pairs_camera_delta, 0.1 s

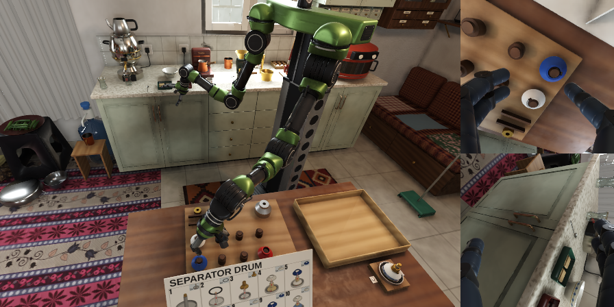R -411 -402 1625, -78 27 56, -53 -76 -37, 126, tips 0 -75 146, 12 74 147, -12 74 147. L -70 320 814, -6 77 64, -84 31 -45, 65, tips 0 41 145, 12 -40 147, -12 -41 147. Base. Camera 902, 6 -77 -64

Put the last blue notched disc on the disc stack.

R: position x=-6 y=+4 z=+1 rotation rx=+0.1 ry=+0.2 rz=-0.3 index index_x=+0 index_y=+0 index_z=+0 middle middle_x=+0 middle_y=+0 middle_z=+0 | L: position x=-6 y=+3 z=+1 rotation rx=+0.0 ry=+0.2 rz=-0.2 grip=+1 thumb thumb_x=+0 thumb_y=+0 thumb_z=+0 index index_x=+0 index_y=+0 index_z=+0 middle middle_x=+0 middle_y=+0 middle_z=+0 | base forward=+24 left=-8 turn_left=+0.1
